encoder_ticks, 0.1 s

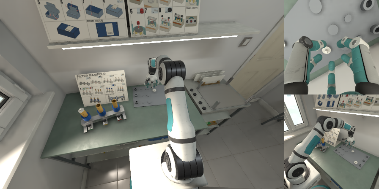R joints 4 49 72 0 60 2, 718 -39 117, -1 0 -100, 100 -9 -1, 52, tips 0 -34 146, 32 -11 146, 20 27 146, -20 28 146, -32 -10 147. Torso joints 713. Base. Camera 21 173 817, 65 -12 -75, -18 -98 0
2088,2604,2866,2049,2726,2067,52,0,-34,146,32,-11,146,20,27,146,-20,28,146,-32,-10,147,713,0,0,2048

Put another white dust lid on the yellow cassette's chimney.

2122,2647,2810,2049,2734,2054,51,0,-34,147,32,-11,146,20,27,146,-20,27,146,-32,-10,147,713,0,0,2048
